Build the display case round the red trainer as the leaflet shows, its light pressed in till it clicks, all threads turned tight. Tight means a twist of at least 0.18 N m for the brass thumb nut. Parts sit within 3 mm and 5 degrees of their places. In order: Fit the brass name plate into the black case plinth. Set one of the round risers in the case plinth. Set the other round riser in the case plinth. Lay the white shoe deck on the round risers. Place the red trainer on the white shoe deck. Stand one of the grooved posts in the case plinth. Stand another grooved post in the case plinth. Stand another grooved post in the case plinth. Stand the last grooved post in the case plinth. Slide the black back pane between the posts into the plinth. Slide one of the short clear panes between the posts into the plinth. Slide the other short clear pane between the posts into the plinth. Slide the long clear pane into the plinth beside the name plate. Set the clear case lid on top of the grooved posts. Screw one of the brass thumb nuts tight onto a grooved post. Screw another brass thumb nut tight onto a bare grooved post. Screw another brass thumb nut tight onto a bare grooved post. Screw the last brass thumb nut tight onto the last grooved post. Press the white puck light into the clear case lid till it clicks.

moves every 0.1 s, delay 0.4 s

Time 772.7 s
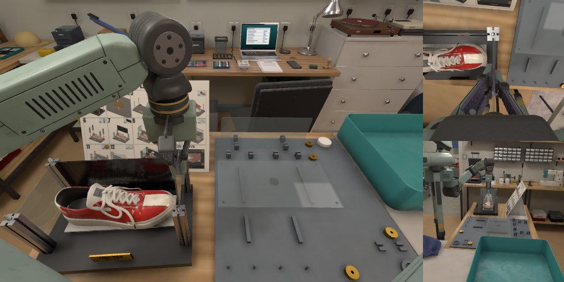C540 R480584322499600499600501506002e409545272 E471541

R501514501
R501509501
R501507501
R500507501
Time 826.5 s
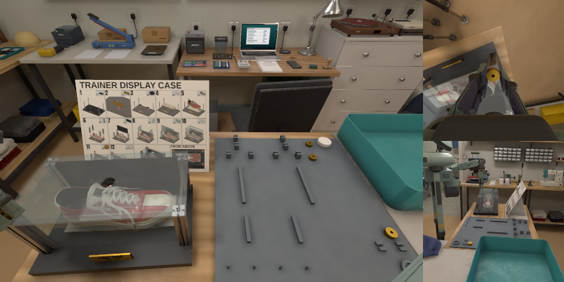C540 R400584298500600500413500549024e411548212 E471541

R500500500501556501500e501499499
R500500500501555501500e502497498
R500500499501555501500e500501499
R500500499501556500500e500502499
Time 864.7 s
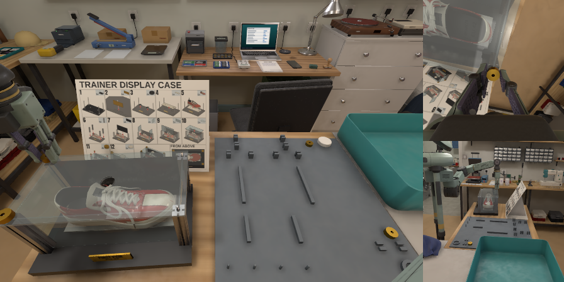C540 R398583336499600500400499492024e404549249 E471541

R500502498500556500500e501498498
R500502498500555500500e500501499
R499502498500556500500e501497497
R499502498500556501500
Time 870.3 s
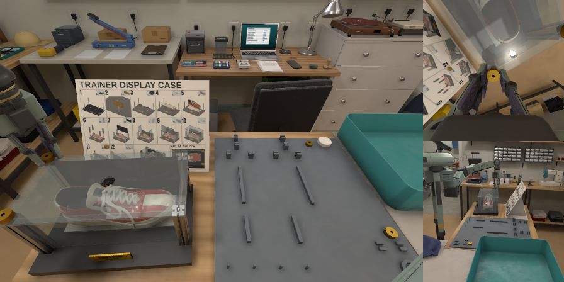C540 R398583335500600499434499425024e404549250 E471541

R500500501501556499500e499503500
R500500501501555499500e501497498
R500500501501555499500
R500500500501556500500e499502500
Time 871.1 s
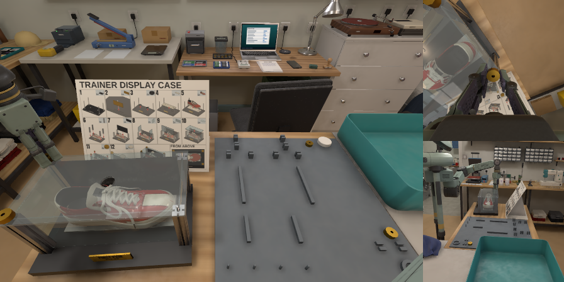C540 R397583335500600500422500562024e404548249 E471541

R500499500501557500500
R500499500501557500500e499503500
R500499500501556500500e501498499
R500499499501554500500
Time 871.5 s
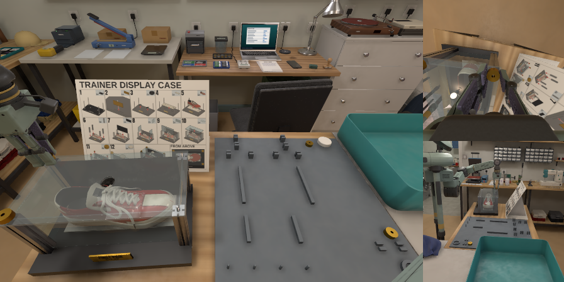C540 R398583335500600500491500600024e404549250 E471541

R500499499501553500500
R500499499500533500500
R500499499500512500500
hold
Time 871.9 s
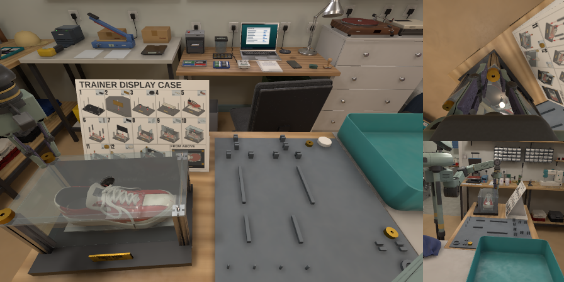C540 R398583336500600500574500567024e404549249 E471541

hold
R499500499500498499511
R499500499500494500500
R500500500500476500500
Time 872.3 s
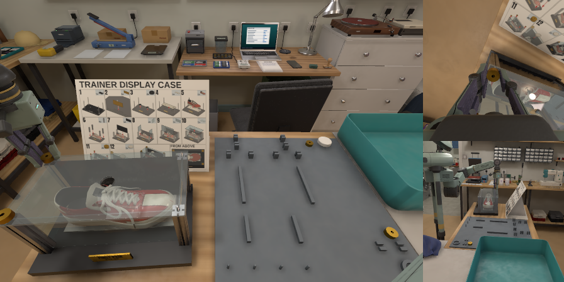C541 R398583336500600500590500543024e404551250 E471541

R501500501500457500500e504488496
R500500500500448500500
R500500499500446500500
R500500500500445499500
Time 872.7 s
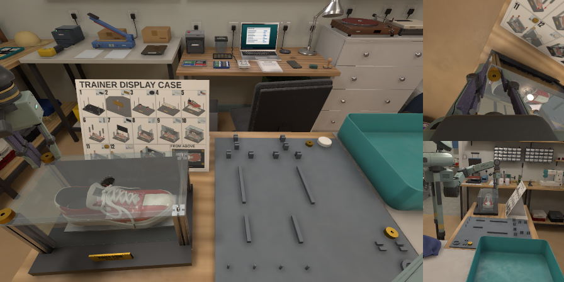C540 R398583335500600500587500549033e404551250 E471541

R500500501500445499500
R500500500499445500500
R500500500499446500500
R500499500500446500500e503493497
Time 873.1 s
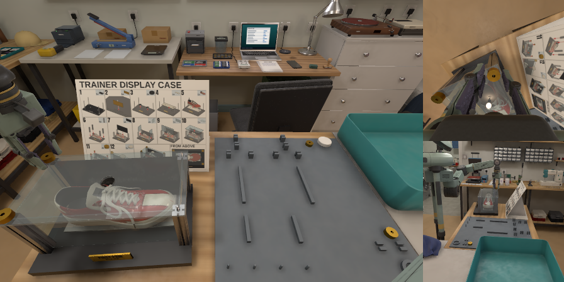C540 R398583335500600500520500598035e406544248 E471541

R500500500500446500500
R500500500500446500500e500500499
R500500500500446500500e498504500
R500501500500446500500
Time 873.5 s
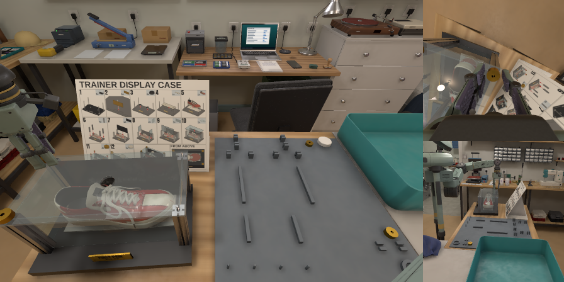C540 R398583336500600500443500582035e408540248 E471541

R500500500499445500500e500500500
R500499500499445500500
R500500500500446500500e498504500
R500499500500446500500
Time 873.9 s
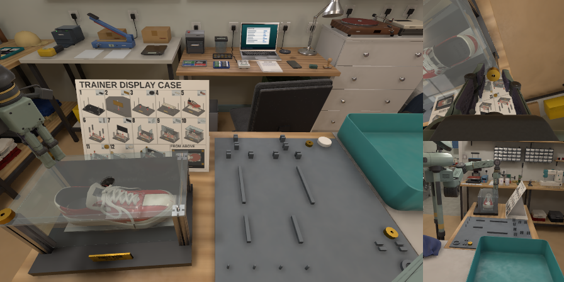C540 R398584336500600500404500527035e408540247 E471541

R500501500500446500500e499502500
R500500500500445500500e500501500
R500500500500446500500e500500500
R500499499499445500500e500501500
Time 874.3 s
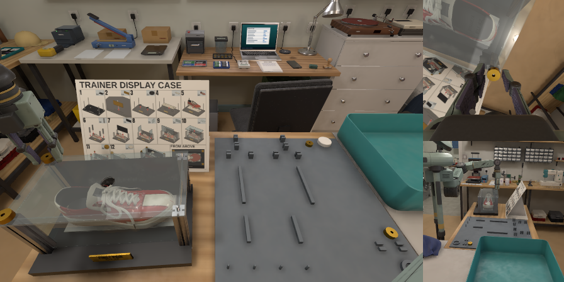C540 R398584336500600500419500441035e408539247 E471541

R500500500499445500500
R500501500500445499500e499502500
R500499500500445500500e499501500
R500500500500446500500e499501500
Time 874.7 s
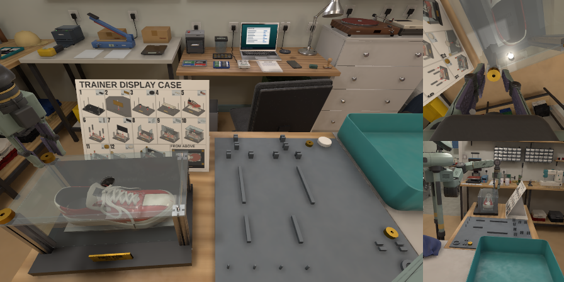C540 R398583335500600500485500401035e408539247 E471541

R500500500500449500480e500500500
R500500500500467500500
R500500500500489500500
R500500500500519500500
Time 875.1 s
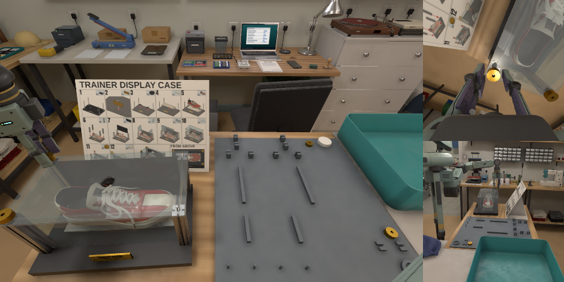C540 R398583335500600500554500416035e408540247 E471541

R499500501500542500500
R499500501500553500500
R499500501501555500500
R499500501501555500500
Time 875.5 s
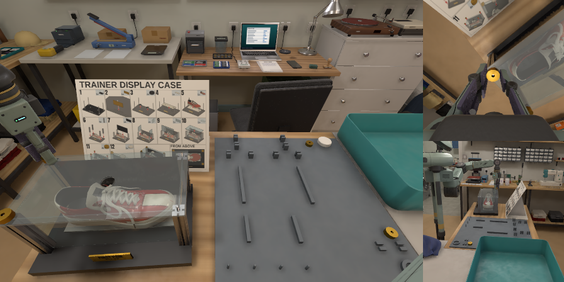C540 R398583335500600500579500439025e408539247 E471541

R499500501501556500500
R499500501501556500500
R500500501501556500500e498505501
R500500501501555500500
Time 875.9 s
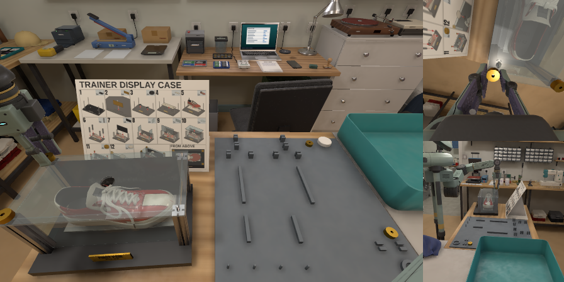C540 R398583335500600499506499400024e405545249 E471541

R500500501501556500500
R500500501501555500500e501498498
R500500501501554499500
R500500500501555499500e500500498
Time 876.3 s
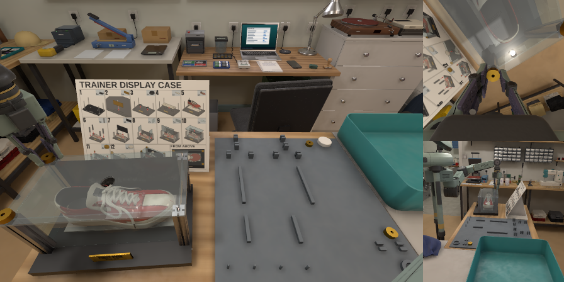C540 R398584335500600499440499420024e404548249 E471541

R500500500501554499500e501496497
R500500500501556499500
R500500500501555500500e499503500
R500500500500556500500e501498499
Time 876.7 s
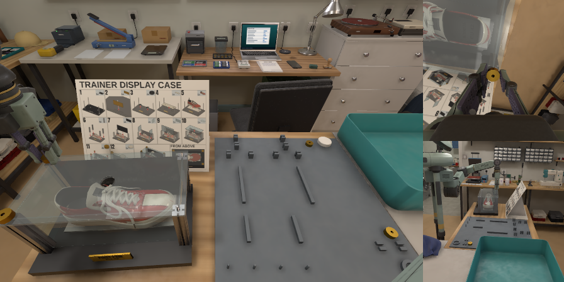C540 R398583335500600499401500488024e404549250 E471541

R500500500500555500500
R500500500500554500500e499503501
R500500500500555500500e501498499
R500500499501556500500
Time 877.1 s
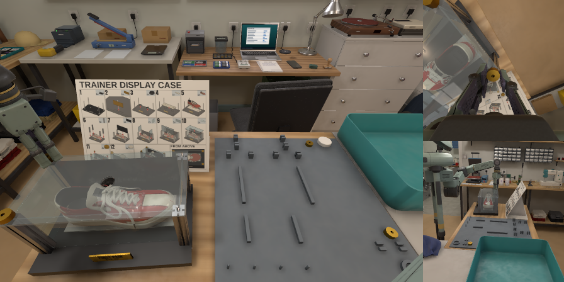C540 R398584336500600500430500571024e404548249 E471541

R500500499501555500500e500499498
R500500499500554500500e501496498
R500500499501556500500
R499499499501555500500
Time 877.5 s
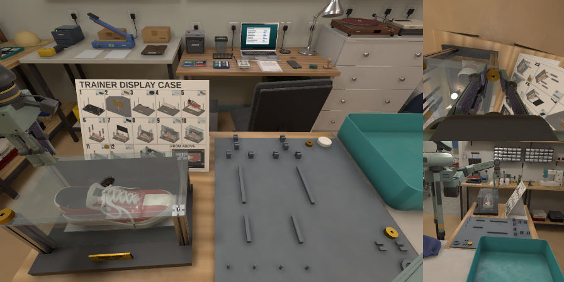C540 R398583336500600500492500600024e404548249 E471541

R499499499500551500500e499504501
R499499500500533500500
R499499500500513500500
hold
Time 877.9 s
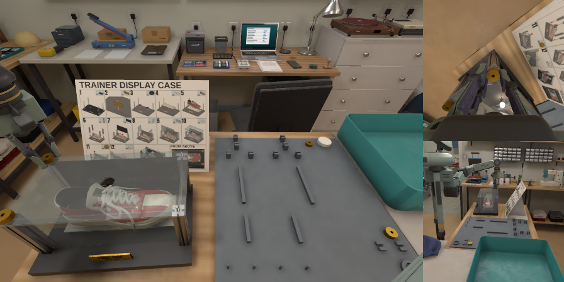C541 R398584335500600500573500568024e404550250 E471541

hold
R500500500500500500500
hold
hold
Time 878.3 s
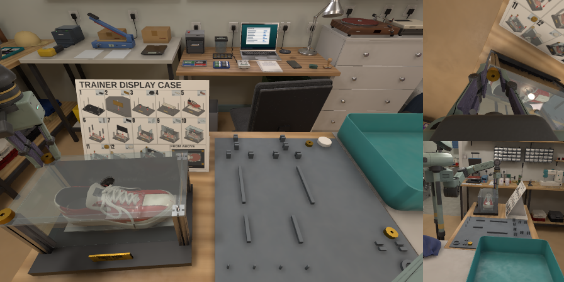C540 R398584336500600499590500544024e404550250 E471541

hold
R499500500500498500511
R499500500500494500500
R499500500500476500500
R500500500500457500500
R500500500500448500500
R500500500500446500500
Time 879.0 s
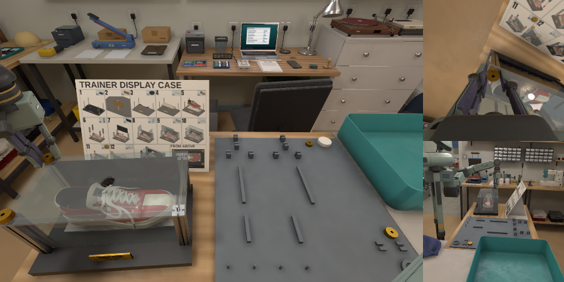C540 R398584336500600499589500545028e404550250 E471541

R500500500500445500500
R500500500500445500500
R501500500500446500500e507483497
R500500500500446500500
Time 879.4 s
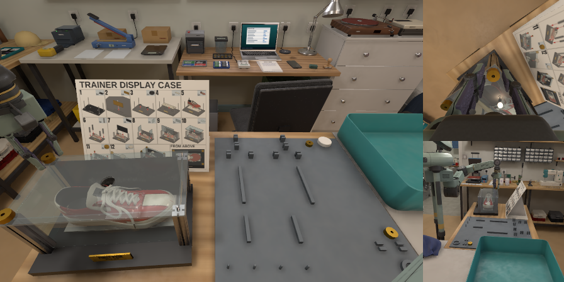C540 R398584336500600500547500588035e405547249 E471541

R500499500500446500500e502495499
R500499500500445499500
R500500500500446499500e498504501
R500500499499446500500
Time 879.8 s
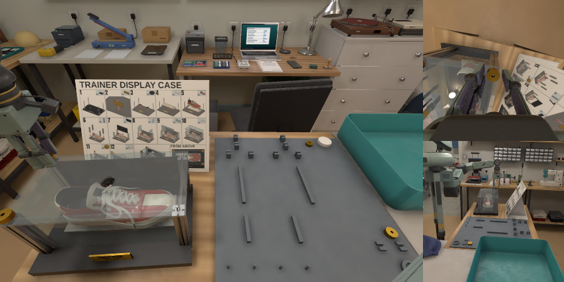C540 R398584336500600500470500595035e407541248 E471541

R500501500499446500500e500501500
R500500500500445500500e499502500
R500500500500445500500
R499499500499446500500e500500500
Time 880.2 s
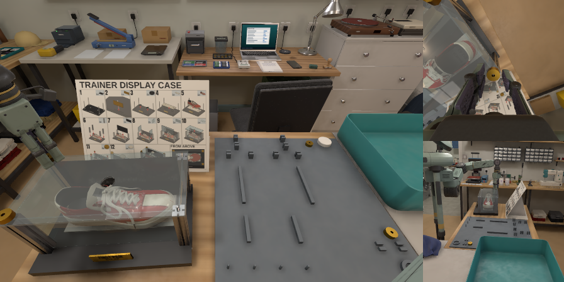C540 R398584336500600500407500536035e408540247 E471541

R500499500499446500500
R500501500500446500500e498505500
R500500500500445500500
R500501500500446500500e499503500
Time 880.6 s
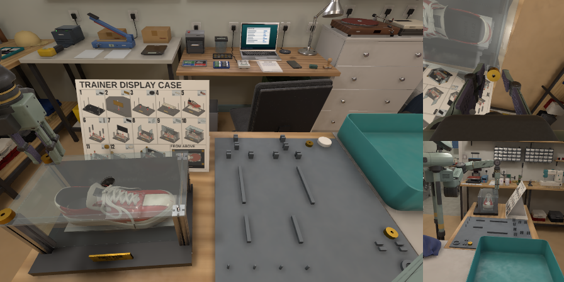C540 R398584335500600500406500466035e408539247 E471541

R500499500499446500500e499502500
R500500500500445500500e500500500
R500500500500445500500e500500500
R500500500499445500500
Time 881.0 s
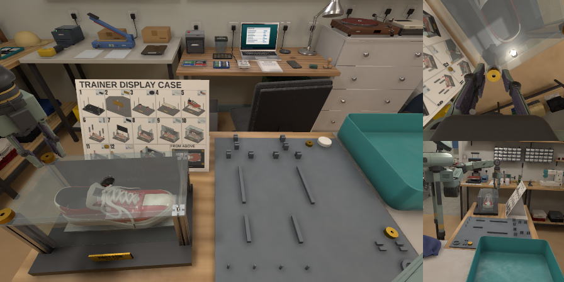C540 R398584336500600500467500405035e408539247 E471541

R500500500499445499500e499502501
R500500500500448500480e499502500
R500501500500466500500
R500499500500490500500
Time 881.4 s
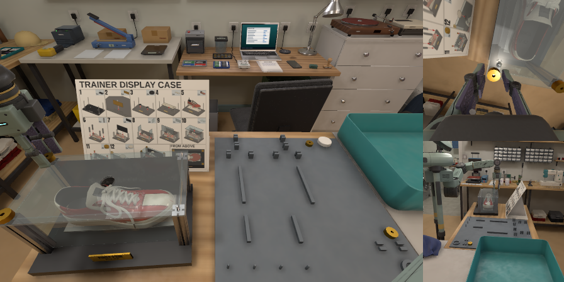C540 R398584336500600500536500407035e408540247 E471541

R500499500500519500500
R500499500500542500500
R500500500501553500500
R500500500501555500500
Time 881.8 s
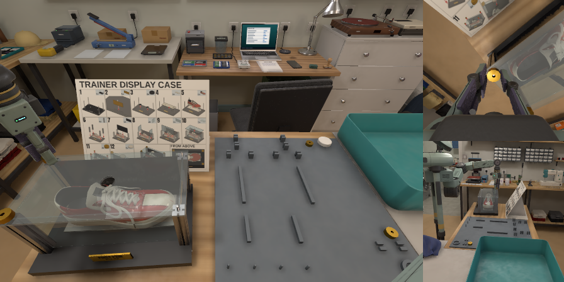C540 R398584335500600500582500442025e408539247 E471541

R499500500500555500500
R499500500500556500500
R499500500501555500500
R499499500501554500500e498504500
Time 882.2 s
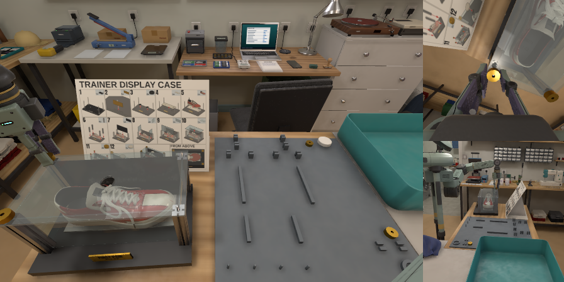C540 R398584335500600500536500407024e406543248 E471541

R499499500501555500500
R499499500501555500500e498506501
R499499501501554500500e501498499
R499499501501555500500e501497499
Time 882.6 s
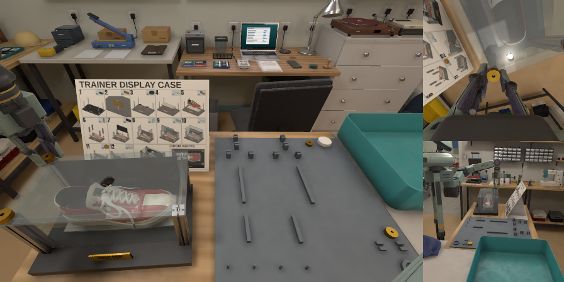C540 R398584335500600499458499409024e404548249 E471541

R499499500501555500500e500500498
R499499500501555499500e501497497
R500499500501554499500
R500499501501554499500e499503500
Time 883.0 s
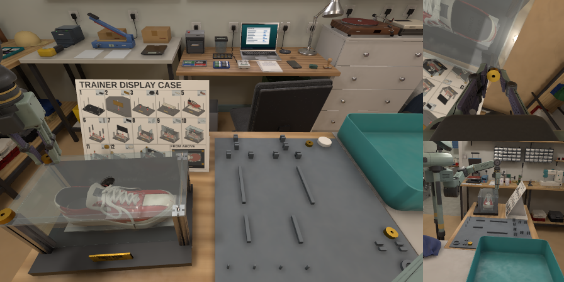C540 R398584335500600499403499478024e404549250 E471541

R500499501501555499500e501497499
R500499501501555500500
R500499500501555500500e499503500
R500499500501554500500e501497499
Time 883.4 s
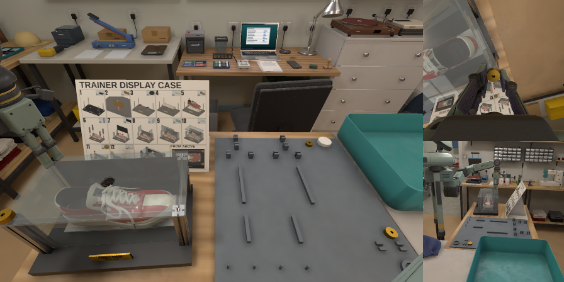C540 R398584335500600499411500547024e404549249 E471541

R500499500501555500500
R500499500501555500500e501498499
R500499500501554500500e501496498
R500499500501556500500
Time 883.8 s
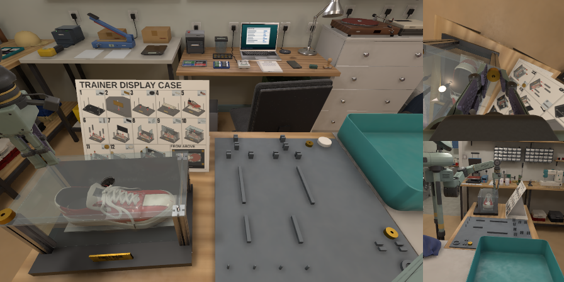C540 R398584335500600499471501596024e404550249 E471541

R500499500501556500500
R500499500501552499500e499505499
R500499500501533499500
hold
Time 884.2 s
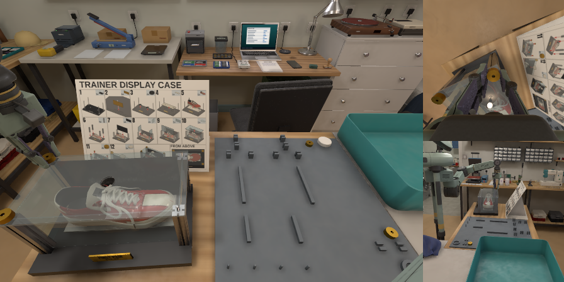C540 R398584335500600499549501587024e404548249 E471541

hold
hold
R500499500501499500511
R500500500501494500500
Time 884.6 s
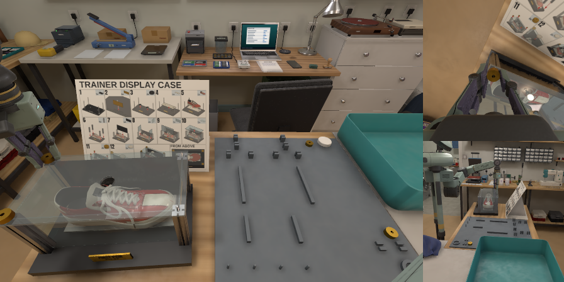C540 R398584335500600499590501544024e404550250 E471541

R500500500500476499500
R500500500500457499500
R500500500500448500500
R500500500500445500500
R500500500500446500500e506484496
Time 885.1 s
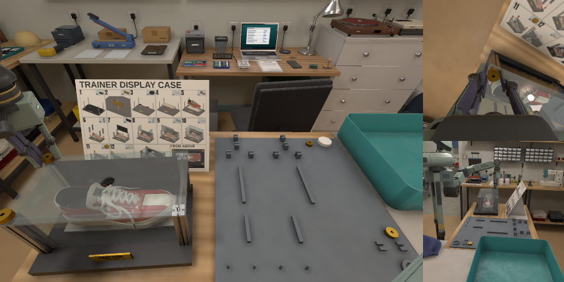C540 R398584336500600500586500551031e404549250 E471541

R500500500500446500500
R500500500500445500500
R500500500500445499500e503493499
R500500500500445499500e501498500
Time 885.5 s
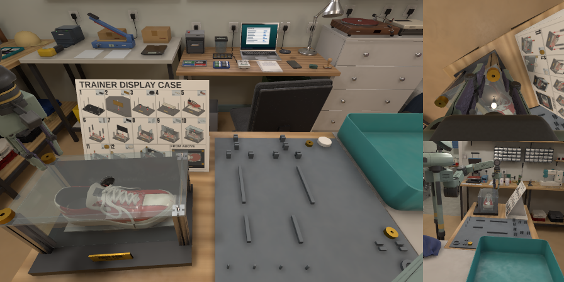C540 R398584336500600500537500593035e405546248 E471541

R500500500500446500500e501498500
R500500500499445500500e499502501
R500500500499445500500
R500500500500446500500e499501500
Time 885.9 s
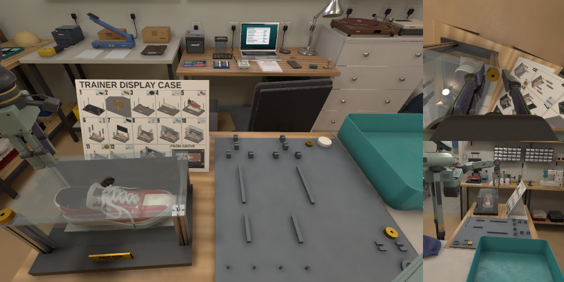C540 R398584336500600500459500591035e407540247 E471541

R500499500500446500500
R500500500500445500500e501498499
R500500500500446500500e500501500
R500500500500446500500e499502500
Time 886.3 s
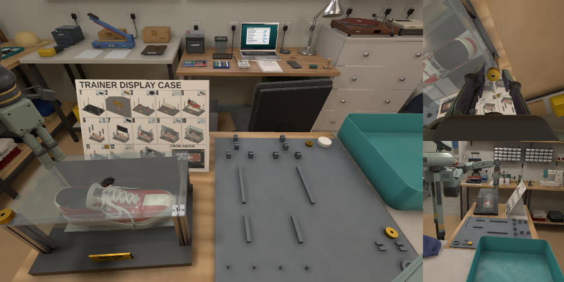C540 R398584336500600499406500534035e408540248 E471541

R500500500500445500500e498504501
R500500500499445500500
R500500500499446499500e500501501
R500500500500446500500e500500499
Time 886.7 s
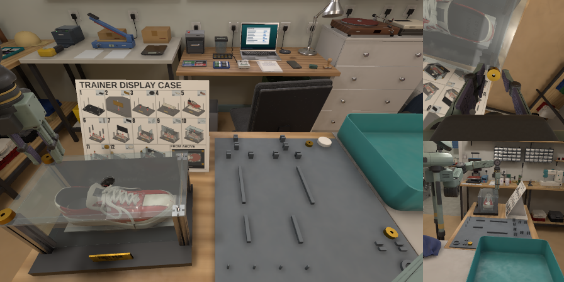C540 R398584336500600500409500458035e408540247 E471541

R500501500500446500500e499502499
R500500499500445500500e500500499
R500500500500444500500
R500500500499445500500e500500500
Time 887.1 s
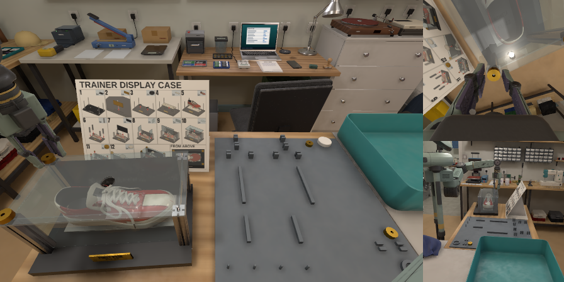C540 R398584336500600500477500403035e408540247 E471541

R500500500500449499480
R500501500500466499500e500500500
R500499500500489500500
R500500500500519500500
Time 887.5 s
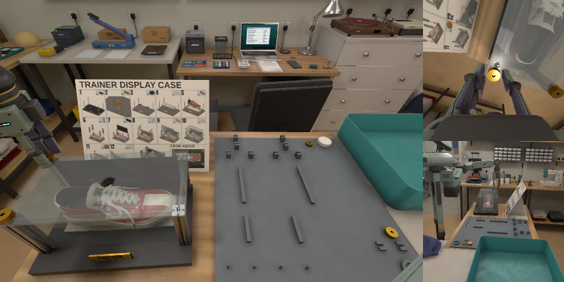C540 R398584335500600500545500411035e408539247 E471541

R499500501500541500500
R499500501501551500500
R499500501501554500500
R499500501501555501500
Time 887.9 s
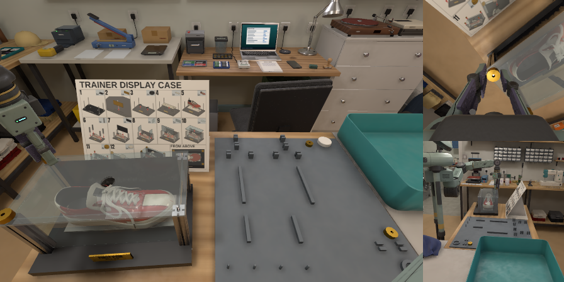C540 R398584335500600500582500442025e408539247 E471541

R499500501501554501500
R499500501501554500500
R499500501501554500500e498506501
R500500501501555500500e499503499
